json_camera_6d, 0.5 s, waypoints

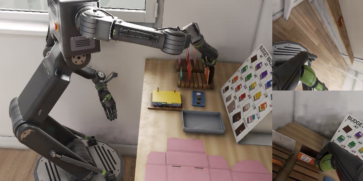R 357 -126 1669, -1 76 65, 99 11 -10, 0, tips 15 40 124, 16 54 126, 6 44 68, -10 40 61, -21 40 55. L -145 106 1794, 1 57 -82, -51 -70 -50, 96, tips 15 12 123, 21 -106 124, 4 -106 125, -13 -107 122, -28 -104 102. Base. Camera 1616, 3 -86 -51
{"right": {"position": [0.357, -0.126, 1.669], "rotation": [0.151, -0.645, 0.749, 0.988, 0.110, -0.105], "gripper": 0.000, "thumb": [0.015, 0.040, 0.124], "index": [0.016, 0.054, 0.126], "middle": [0.006, 0.044, 0.068], "ring": [-0.010, 0.040, 0.061], "little": [-0.021, 0.040, 0.055]}, "left": {"position": [-0.145, 0.106, 1.794], "rotation": [0.861, -0.423, -0.283, -0.509, -0.701, -0.499], "gripper": 0.096, "thumb": [0.015, 0.012, 0.123], "index": [0.021, -0.106, 0.124], "middle": [0.004, -0.106, 0.125], "ring": [-0.013, -0.107, 0.122], "little": [-0.028, -0.104, 0.102]}, "base": [0.000, 0.000, 0.000]}

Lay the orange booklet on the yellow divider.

{"right": {"position": [0.356, -0.190, 1.625], "rotation": [0.170, -0.639, 0.750, 0.985, 0.127, -0.115], "gripper": 0.000, "thumb": [0.016, 0.051, 0.120], "index": [0.018, 0.041, 0.121], "middle": [0.006, 0.044, 0.063], "ring": [-0.010, 0.041, 0.057], "little": [-0.021, 0.041, 0.051]}, "left": {"position": [-0.146, 0.106, 1.794], "rotation": [0.860, -0.424, -0.284, -0.510, -0.700, -0.499], "gripper": 0.096, "thumb": [0.015, 0.012, 0.123], "index": [0.021, -0.106, 0.124], "middle": [0.004, -0.106, 0.125], "ring": [-0.013, -0.107, 0.122], "little": [-0.028, -0.104, 0.102]}, "base": [0.000, 0.000, 0.000]}
